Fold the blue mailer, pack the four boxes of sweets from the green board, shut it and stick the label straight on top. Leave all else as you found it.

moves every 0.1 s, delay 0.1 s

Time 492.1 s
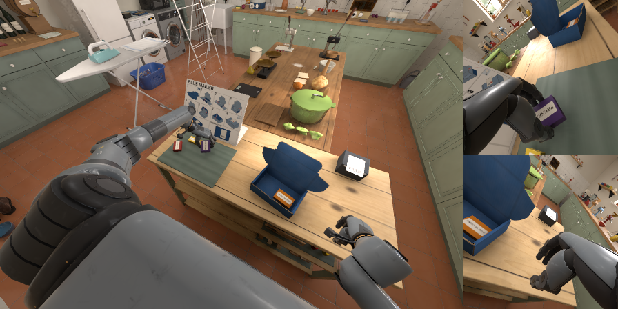C551 R593646279500600500566500575033t517522624i526572624m506572625r487540567e603592173 L469663394499600500401499488049t517489623i526423624m506423625r486457556e417584315 E528552

L543490466500488499500
L544491466500488499500
L545492466500489499500
L544492466500489499500
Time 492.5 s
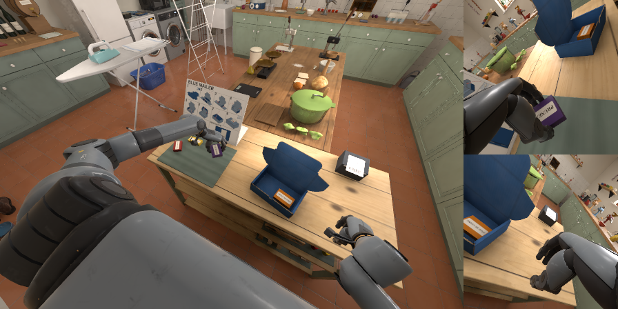C551 R593646279500600500566500575033t517522624i526572624m506572625r487540567e603592173 L487659380499600500404499471049t517489623i526423624m506423625r486457556e409582309 E528552

L544492465499488500500
L544492465499488500500
L544494466500488499500
L543494467500488499500
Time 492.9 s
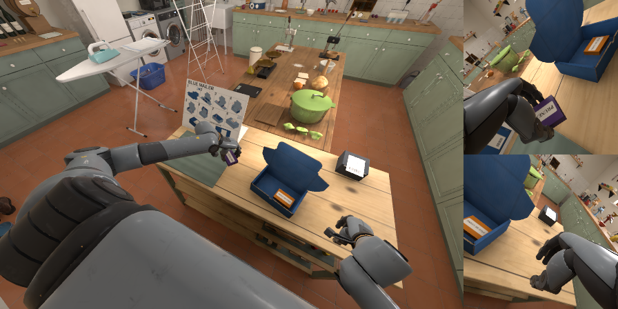C551 R593646279500600500566500575033t517522624i526572624m506572625r487540567e603592173 L506655364499600499411499454049t517489623i526423624m506423625r486457556e412591306 E528552

L543494467500488500500
L543494467500489500500
L544495466500489500500
L544497466501488500500
